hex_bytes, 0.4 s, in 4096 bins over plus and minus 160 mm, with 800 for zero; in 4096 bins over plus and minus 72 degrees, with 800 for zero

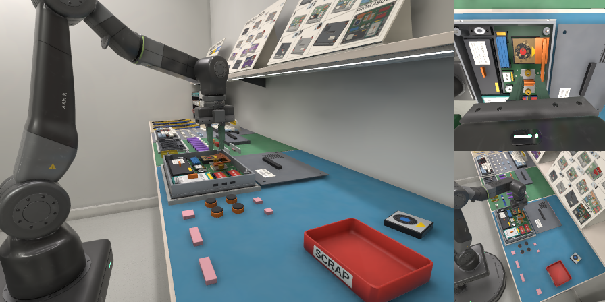R -38 172 752, 1 100 0, 92 -1 38, 24. Base. Camera 256, -1 24 97, 100 3 0

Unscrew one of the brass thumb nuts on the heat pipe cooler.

8077E08678057F885DC93800800800
